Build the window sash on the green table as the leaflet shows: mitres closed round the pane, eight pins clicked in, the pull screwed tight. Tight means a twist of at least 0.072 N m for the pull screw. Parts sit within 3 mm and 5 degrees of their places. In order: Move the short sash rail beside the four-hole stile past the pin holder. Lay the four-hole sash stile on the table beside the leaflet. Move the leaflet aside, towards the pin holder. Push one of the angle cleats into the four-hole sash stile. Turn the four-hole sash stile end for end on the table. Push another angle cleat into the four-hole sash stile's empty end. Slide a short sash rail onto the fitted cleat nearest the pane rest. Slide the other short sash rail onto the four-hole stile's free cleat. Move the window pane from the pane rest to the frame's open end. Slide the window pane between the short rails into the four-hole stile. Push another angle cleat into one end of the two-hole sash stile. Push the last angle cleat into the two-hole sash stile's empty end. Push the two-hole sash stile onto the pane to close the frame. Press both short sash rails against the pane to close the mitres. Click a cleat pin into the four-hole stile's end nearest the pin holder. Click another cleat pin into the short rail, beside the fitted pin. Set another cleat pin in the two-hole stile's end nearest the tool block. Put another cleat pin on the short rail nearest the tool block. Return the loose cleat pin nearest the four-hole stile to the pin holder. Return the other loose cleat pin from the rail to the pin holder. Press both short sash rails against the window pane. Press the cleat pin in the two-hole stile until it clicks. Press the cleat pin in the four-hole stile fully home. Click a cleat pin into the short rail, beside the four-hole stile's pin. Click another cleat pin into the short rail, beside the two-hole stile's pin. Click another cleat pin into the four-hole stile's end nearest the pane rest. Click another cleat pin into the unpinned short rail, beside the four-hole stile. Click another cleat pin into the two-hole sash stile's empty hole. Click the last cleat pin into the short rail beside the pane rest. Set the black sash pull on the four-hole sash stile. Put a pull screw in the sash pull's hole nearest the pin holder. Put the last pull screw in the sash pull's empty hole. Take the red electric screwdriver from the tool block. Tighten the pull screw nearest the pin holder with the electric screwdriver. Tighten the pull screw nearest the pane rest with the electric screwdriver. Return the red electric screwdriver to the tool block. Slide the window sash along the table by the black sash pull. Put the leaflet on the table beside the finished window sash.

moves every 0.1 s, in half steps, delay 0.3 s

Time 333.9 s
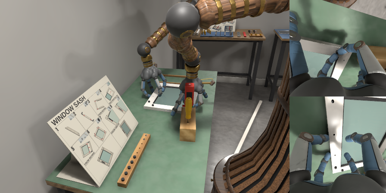C527 R512655564521597492541484410078t500450679i547500678m500548678r451499678e575538621 L558656517500600500564500423007t500513662i639500663m500487662r359500661e534526435

L502484500t500499501i509500493m500500502r492500493
Lt500496501m500503502
Lr493500494
Lt500495500m500505500
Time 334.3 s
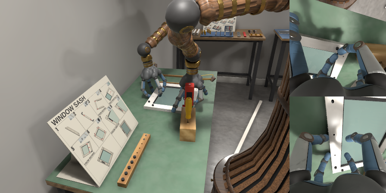C527 R512655564521597492541484410080t500449679i547500678m500549679r451499678e575538621 L558650517500600500564500423005t500512662i638500664m500487661r362500664e533523433

Lt500500499m500502499
Ri501500500 Lt500499499i498500501m500503498r503500503
Lt500498499i497500503r504500504
Li496500503r505500504
L496490498t500499500
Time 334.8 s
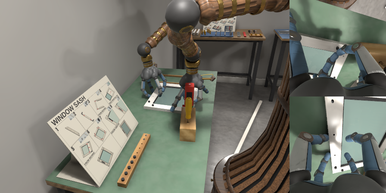C527 R512655564521597492541484410080t500449678i547500678m500549679r450499679e575538621 L558650517500600500564500423000t500508663i646500658m500490664r354500657e533522433

L484472497t500505500i500501500m500497500r499500500
L462456494t500511500i504500497m500491500r495500496
L435446490500498500500t500512500i505500496m500489500r495500496e502452476
L413440487500496500500e502444472
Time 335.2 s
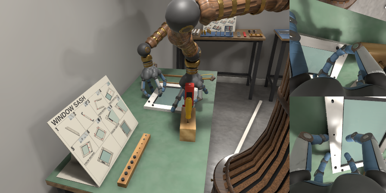C527 R512655564521597492541484410080t500449678i548500678m500549679r450499679e575538621 L557649517500600500564500423000t500507663i641500661m500491663r360500662e533522433

L403436486e506446472
L401434484500498500500e507450478
L399432484500496500500
L400436478
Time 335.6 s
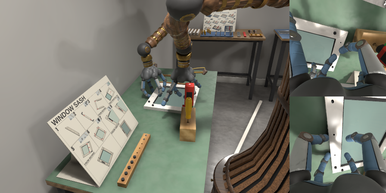C527 R512655564521597492541484410080t500449678i548500678m500549679r450499679e575538620 L544638515499600500565500424019t500520663i646500658m500481663r355500658e534511428

L402446466500496500500
L401452452e510480475
L406464438500498502500
L411476423498496502500
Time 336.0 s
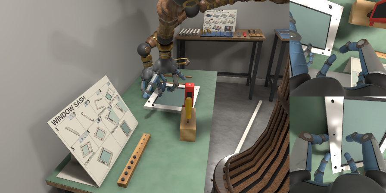C527 R512655564521597492541484410080t500449678i548500678m500549679r450499679e575538620 L521624511500600500566500425021t500520663i646500657m500480663r354500658e536501421

L418486413e514508461
L428498406500498500500e514514461
L436508400500496502500e515518459
L445518395500496502500e517524457
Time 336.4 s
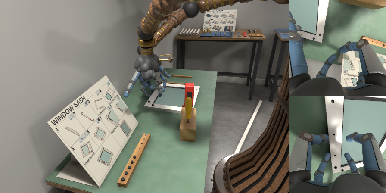C527 R512655564521597492541484410080t500449678i548500678m500549679r450499679e576538621 L499615497500600500568500427021t500520663i646500657m500480663r354500658e539498412

L459530394500496502500e517528459
L475542393e519532459
L491554394498498502500
L502558398498496502500
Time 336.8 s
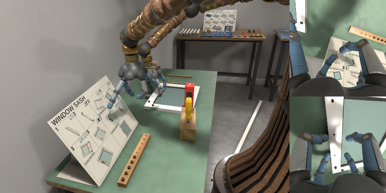C527 R512655564521597492541484410080t500449678i548500678m500549679r450499679e576538621 L484617475501600501570500428021t500520663i646500657m500480663r354500658e544501402

L508562399e523544458
L512566399498498500500e522542467
L514566401500496500500e528544464
L514566407e524548470
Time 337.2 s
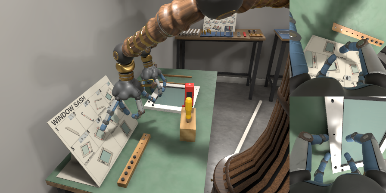C527 R512655564521597492541484410080t500449678i548500678m500549679r450499679e576538621 L480629451500600501571500430021t500520663i646500657m500480663r354500658e550508390

L511564421498498502500
L509560445498498502500
L506548474
L504536496
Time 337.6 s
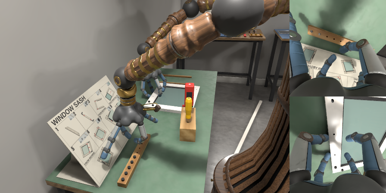C527 R512654564521597492541484410080t500449678i548500678m500549679r450499679e576538621 L482644429501600501573500431021t500521663i646500657m500480663r354500658e557516381

L502526504
L502516502
hold
Lm500499501
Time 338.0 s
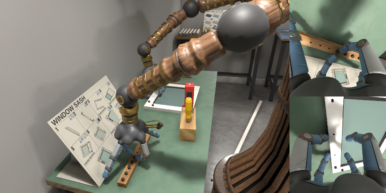C527 R512655564521597492541484410080t500449678i548500678m500549679r450499679e576538621 L483656421500600501573500432021t500521663i646500657m500480663r354500658e559525379

hold
Lt500502502
Lt500497501m500503501
hold
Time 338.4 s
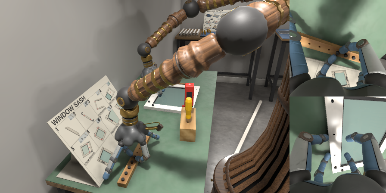C527 R512655564521597492541484410080t500449678i548500678m500549679r450499679e575538620 L483657421500600500573500432020t500520662i646500657m500480662r354500658e559526380

Lt500497501m500504501
Lt500497501m500504501
Lt500497501
Lt500497502m500503502
Lt500502501m500499501
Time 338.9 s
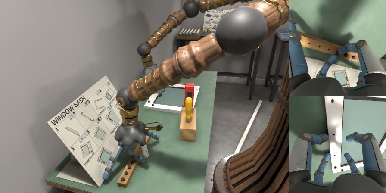C527 R512655564521597492541484410080t500449678i548500678m500549679r450499679e575538620 L483658421500600500573500432014t500516661i646500657m500483661r354500658e559526380

Lt500500499i498500502m500502499r503500502
Li493500506m500503497r508500506
Lt500499500i491500508m500503499r508500506
L504500504i491500507r508500506
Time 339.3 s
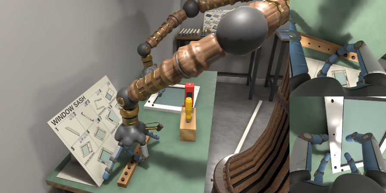C527 R512655564521597492541484410080t500449678i548500678m500549679r450499679e575538620 L483657421500600500573500432008t500514661i646500657m500486662r354500658e559526380

L504494504i492500506m500502500r508500506e493498508
L504486504i494500505r508500505e491492509
L502474502i493500504r508500505
L504460504i498500501m500501500r506500504
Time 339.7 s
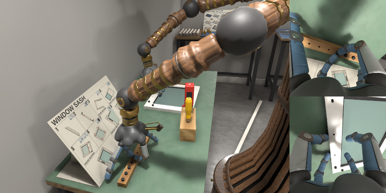C527 R512655564521597492541484410080t500449678i548500678m500549679r450499679e575538620 L483658421500600500573500432007t500514661i637500666m500487661r364500665e559526380

L505446512i504500497r502500502
L506438530500502500500r499500500
L510442558500504500500i510500493m500502499r497500499e483464517
L513446581500506500500t500499500r498500498e474466530
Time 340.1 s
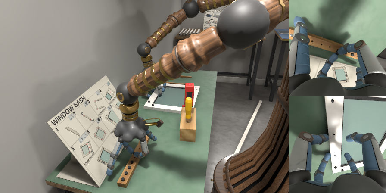C527 R512655564522597492541484410080t500449678i548500678m500549679r450499679e576538621 L483652422500600500573500432008t500514662i627500673m500486662r372500671e559522379

L514446589500508498500m500502498r499500499e470470536
Re498506492 L516450587500506498500i501500499e470476538
L522456589500506498500t500498499m500502498e472482538
L526458589500506500500m500501499e474478538
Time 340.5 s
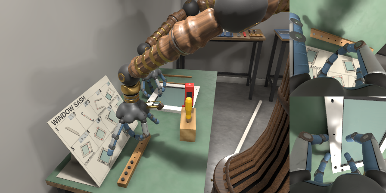C527 R512654564522597492541484410080t500449678i548500678m500549679r450499679e576538621 L485639436499600500571501429008t500514662i636500666m500486662r370500670e557513381

L532464590502508500500i499500500m500501500e473482542
L540472590502508500500i498500501
L546478589500506500500i497500502
L552486589500506498500i496500502r499500500e473496546
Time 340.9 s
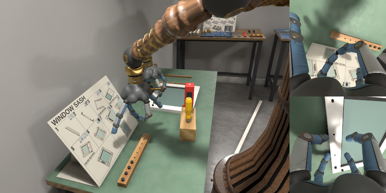C527 R512655564522597492541484410080t500449678i548500678m500549679r450499679e575538621 L489630455499600500568500426008t500513662i636500666m500486661r370500669e551506388

L555492585500506498500e473496548
L557496585500506500500e475504546
L559498584500508500500e475510548
L561498584502508500500e475508552
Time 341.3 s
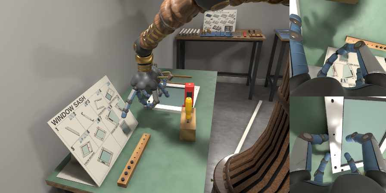C527 R512655564522597492541484410080t500449678i548500678m500549679r450499679e575538621 L500626475500600500564500423008t500513662i632500668m500486662r369500669e547502396

L561498582502506498500i501500500m500503498r499500499e475510554
L559498582500506500500e474512562
L561500582500506500500e476514562
L565506578500506498500e478518562
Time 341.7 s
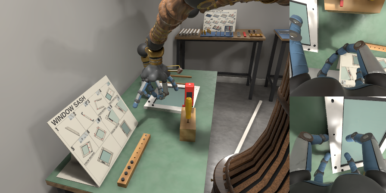C527 R512655564522597492541484410080t500449678i548500678m500549679r450499679e575538621 L512626493500600500560500420008t500513662i631500668m500486662r369500669e541502406

L569512572502506500500r501500500e482524559
L572526554502506500500i499500501r502500501e485530551
L574546527500506500500
L570560502i498500501m500503498
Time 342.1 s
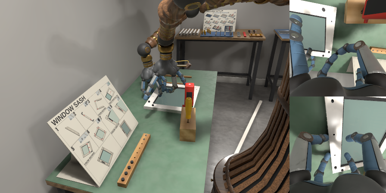C527 R512655564521597492541484410080t500449678i548500678m500549679r450499679e575538621 L526627511500600500556500417008t500513662i632500668m500486662r368500668e536504419

L563570478
L546562471r501500501e503546492
L531552478i499500501r502500501e502532498
L517534489e502526498
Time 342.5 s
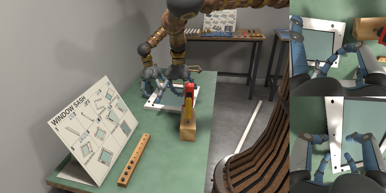C527 R512655564521597492541484410080t500449678i548500678m500549679r450499679e575538621 L541638516500600500553500415007t500513662i630500670m500486662r370500669e534511427

L508516496e502518498
Le500504500
Li501500499r498500499
hold
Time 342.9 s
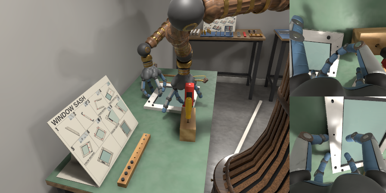C527 R512655564521597492541484410080t500449678i548500678m500549679r450499679e575538621 L547648511500600500553500415007t500513662i629500670m500486662r372500670e535519426

hold
L502512500498500498500
L502524500496500498500i502500499r499500499
L504524500496500498500
L504518500
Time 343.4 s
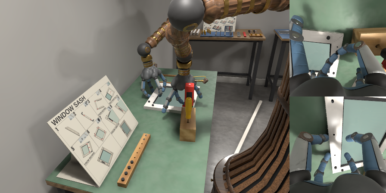C527 R512655564521597492541484410080t500449678i548500678m500549679r450499679e575538621 L547648511500600500553500415007t500513662i630500670m500486662r370500669e535520426

L500510500
L500504500
L500502500
L500504500
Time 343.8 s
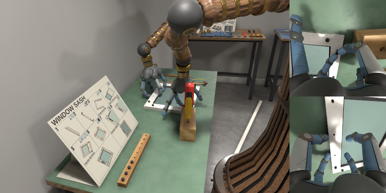C527 R512655564521597492541484410080t500449678i548500678m500549679r450499679e575538621 L547654511502600498553497415007t500513662i632500669m500486662r369500668e535523428

hold
L502502500
hold
L504500500
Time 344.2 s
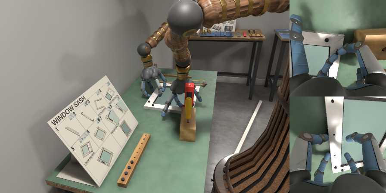C527 R512655564521597492541484410080t500449678i548500678m500549679r450499679e575538621 L546655511502600498553497415007t500513662i632500669m500486662r369500668e535524428

L504502502m501502499
L502502502
L502502500
hold
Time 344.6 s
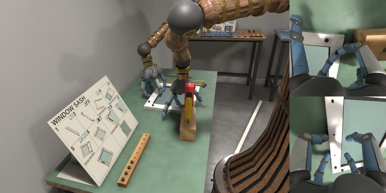C527 R512655564521597492541484410080t500449678i548500678m500549679r450499679e575538621 L546655511502600498553497415007t500513662i632500669m500487662r369500668e535525428

hold
Li498500501m500502499r501500501
Li497500502r503500502
Lt500498499i496500502m500503498r505500503
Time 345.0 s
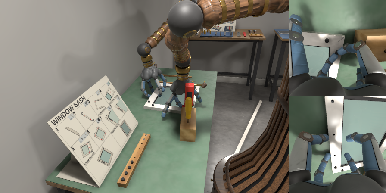C527 R512655564521597492541484410080t500449678i548500678m500549679r450499679e575538621 L546656511502600498553497415006t500513662i632500669m500487661r369500668e535525428

Li497500502
Lt500499500i501500500m500501500r499500500
Lt500501500i503500498m500499500r496500498
Lt500502500m500498500
Lt500503500i501500499m500498500
Lt500503500m500497500
L502500500t500504500m500496500
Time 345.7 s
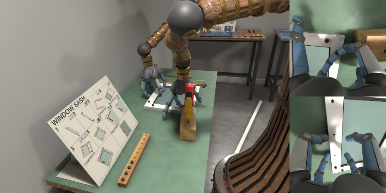C527 R512655564521597492541484410080t500449678i548500678m500549679r450499679e575538621 L546656511502600498553497415007t500513662i630500670m500487662r370500670e535525428

Lt500504500m500497500
L502496498
L502484498502500502500
L502472500504500504500e499480492
